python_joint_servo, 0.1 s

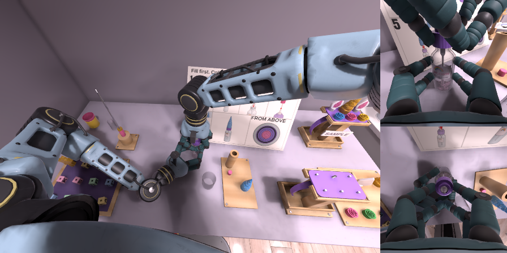R joints 124 -11 -126 89 132 -56 159, 389 86 112, 0 -1 -100, 11 -99 1, 26, tips 19 -20 130, 19 22 131, -19 6 126, -19 -6 126. L joints 64 50 -130 126 -58 -72 -151, 406 87 47, 89 -44 -15, -44 -90 0, 33, tips 18 24 131, 19 -26 131, -19 -26 131, -19 25 130. Torso joints 626. Base. Head 17 52. Camera 124 23 559, 59 18 -79, 29 -96 0
right.servo_j([2.163, -0.196, -2.199, 1.549, 2.307, -0.981, 2.769])
right.gripper.move(0.026)
right.move_thumb(0.019, -0.020, 0.130)
right.move_index(0.019, 0.022, 0.131)
right.move_middle(-0.019, 0.006, 0.126)
right.move_ring(-0.019, -0.006, 0.126)
left.servo_j([1.123, 0.869, -2.273, 2.205, -1.005, -1.251, -2.631])
left.gripper.move(0.033)
left.move_thumb(0.018, 0.024, 0.131)
left.move_index(0.019, -0.026, 0.131)
left.move_middle(-0.019, -0.026, 0.131)
left.move_ring(-0.019, 0.025, 0.130)
torso.move(0.626)
base.move(0.000, 0.000, 0.000)
head.move(0.295, 0.905)

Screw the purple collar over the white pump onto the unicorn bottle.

right.servo_j([2.166, -0.208, -2.209, 1.540, 2.326, -0.974, 2.841])
right.gripper.move(0.032)
right.move_thumb(0.019, -0.024, 0.130)
right.move_index(0.019, 0.025, 0.131)
right.move_middle(-0.019, 0.010, 0.126)
right.move_ring(-0.019, -0.009, 0.126)
left.servo_j([1.123, 0.867, -2.271, 2.205, -0.995, -1.249, -2.635])
left.gripper.move(0.018)
left.move_thumb(0.019, 0.004, 0.124)
left.move_index(0.020, 0.007, 0.118)
left.move_middle(-0.018, 0.007, 0.116)
left.move_ring(-0.018, -0.007, 0.116)
